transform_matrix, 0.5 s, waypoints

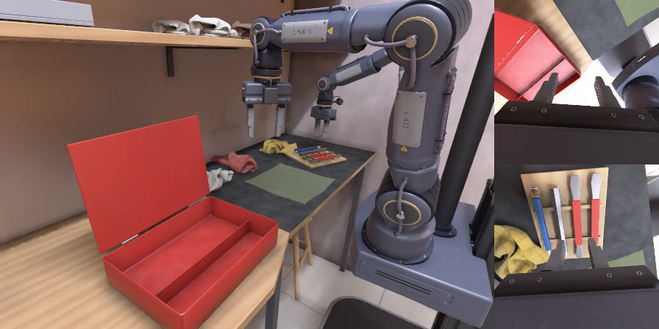R 457 -370 127, 0 0 -100, -91 42 0, 37. L 399 250 283, 1 0 -100, -71 -71 -1, 60. Base. Camera 57 845 471, 51 -77 -38, -83 -56 2
right matrix: -0.419 -0.908 -0.003 0.457 -0.908 0.418 0.002 -0.370 0.000 0.003 -1.000 0.127; gripper: 0.037
left matrix: 0.707 -0.708 0.005 0.399 -0.708 -0.707 0.003 0.250 0.002 -0.006 -1.000 0.283; gripper: 0.060
base: 0.000 0.000 0.000

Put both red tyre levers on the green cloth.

right matrix: -0.424 -0.905 -0.002 0.448 -0.905 0.424 -0.003 -0.366 0.004 0.001 -1.000 0.105; gripper: 0.065
left matrix: 0.707 -0.708 0.006 0.399 -0.708 -0.707 0.002 0.250 0.002 -0.006 -1.000 0.283
